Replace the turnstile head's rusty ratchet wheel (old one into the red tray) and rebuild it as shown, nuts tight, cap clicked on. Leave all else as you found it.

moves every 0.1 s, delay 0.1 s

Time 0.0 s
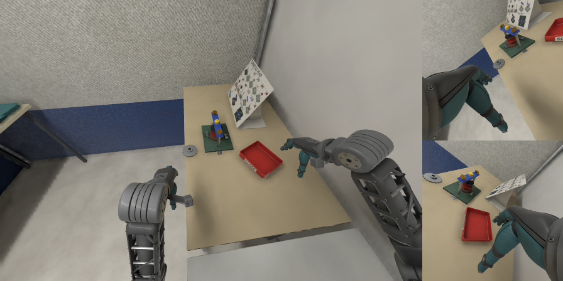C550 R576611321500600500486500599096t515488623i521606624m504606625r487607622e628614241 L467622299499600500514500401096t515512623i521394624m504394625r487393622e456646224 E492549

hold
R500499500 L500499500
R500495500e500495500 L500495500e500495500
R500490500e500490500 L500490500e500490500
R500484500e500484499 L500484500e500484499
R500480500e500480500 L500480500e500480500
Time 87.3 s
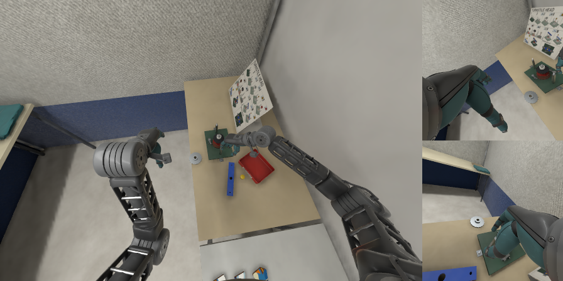C563 R522670325481597483417494556028t515517624i515576626m507544574r490541566e615622256 L454619302499600500516500401096t515512623i521394624m504394625r487393622e452644228 E491563

R491492539492518506500
R491496539493518505500
R491499539493518505500
R491500538493518505500
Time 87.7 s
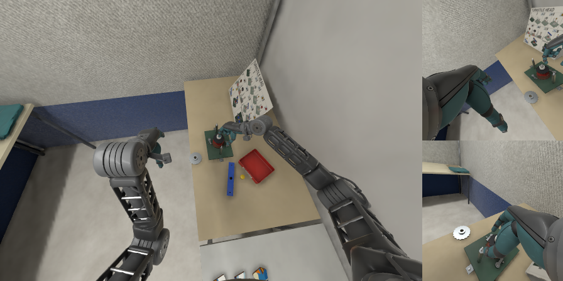C563 R518667340469593478434496575028t515517624i515576626m507544574r490541566e606624262 L454619302499600500516500401096t515512623i521394624m504394625r487393622e452644228 E491563

R492501535493516505500
R493503529494514504500
R496512519497509503500
R498520510499505501500
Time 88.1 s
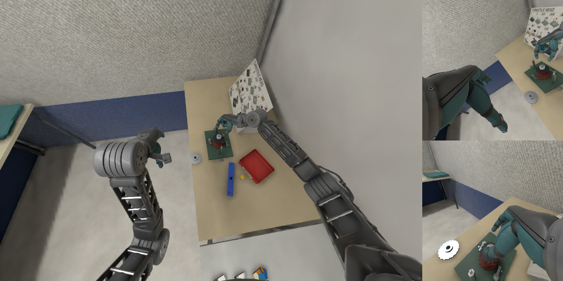C563 R515667353459588477451500587028t515517624i515576626m507544574r490541566e597625268 L454619302499600500516500401096t515512623i521394624m504394625r487393622e452644228 E491563

R499527503
R499525501500501500500
R500516500
R501506500
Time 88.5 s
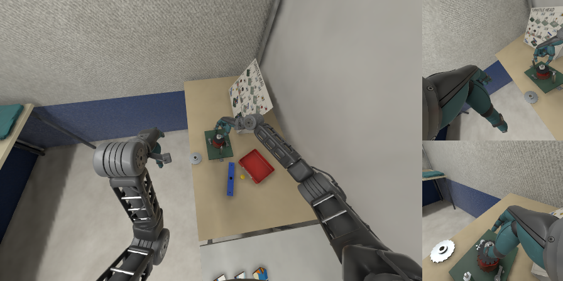C563 R514677355457588478454500589028t515517624i515576626m507544574r490541566e593627268 L454619302499600500516500401096t515512623i521394624m504394625r487393622e452644228 E491563

hold
hold
hold
R499508500
R498516500
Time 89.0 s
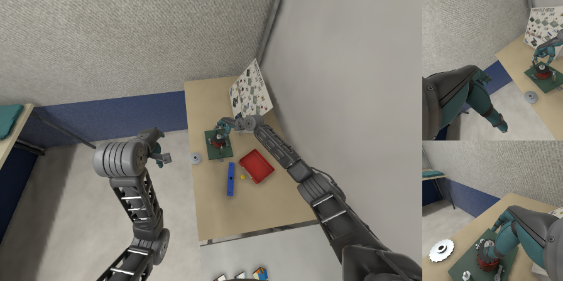C563 R514677355457588478454500589028t515517624i515576626m507544574r490541566e592627268 L454619302499600500516500401096t515512623i521394624m504394625r487393622e452644228 E491563

R497521500
R498520500
R500517500
R500514499
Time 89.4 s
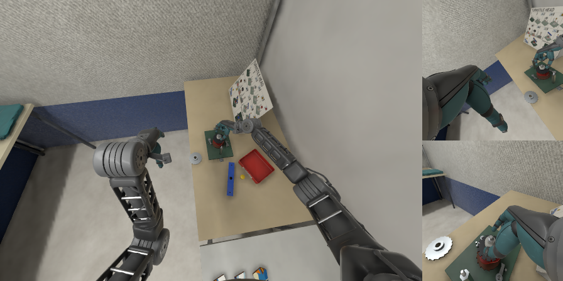C563 R514685355457588478454500589028t515517624i515576626m507544574r490541566e589628267 L454619302499600500516500401096t515512623i521394624m504394625r487393622e452644228 E491563

R500508500
hold
hold
hold
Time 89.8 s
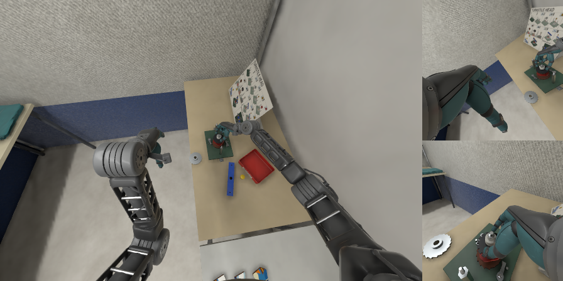C563 R513688355457588478454500589028t515517624i515576626m507544574r490541566e588629267 L454619302499600500516500401096t515512623i521394624m504394625r487393622e452644228 E491563

hold
Rt500505500i500494500
hold
Ri500494500
Rt500504500i500494500
Rt500504500i500494500
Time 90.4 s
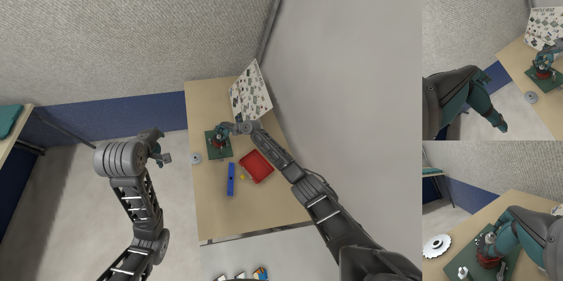C563 R513688355457588478454500589020t515522624i515570626m507544574r490541566e588629267 L454619302499600500516500401096t515512623i521394624m504394625r487393622e452644228 E491563

Ri500494500
Rt500504500i500493500
Rt500504500i501493500
Rt500501500i500497499
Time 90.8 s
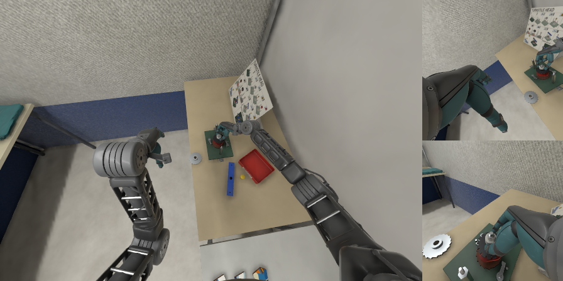C563 R514688355458588478454500589014t515525624i515564626m507544574r490541566e588629267 L454619302499600500516500401096t515512623i521394624m504394625r487393622e452644228 E491563

Rt500506499i501493498m500500499r500500499
Rt501512497i502489496m500500497r500500497
Rt501516496i502486495
R500497500i502486495m500500497r500500497
